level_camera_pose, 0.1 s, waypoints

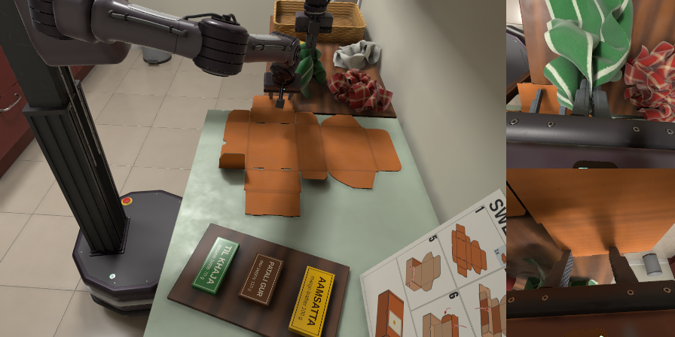R 99 623 1031, 3 81 58, -100 0 4, 50. L 191 511 1114, 0 100 0, 100 0 -6, 4. Base. Camera 641, 1 68 74, 100 -1 0
R525656508503581558400500504050 L548628529500600500600500494004 B500500500

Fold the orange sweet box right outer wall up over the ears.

R524658508503582557400500505050 L548628529500600499600500494000
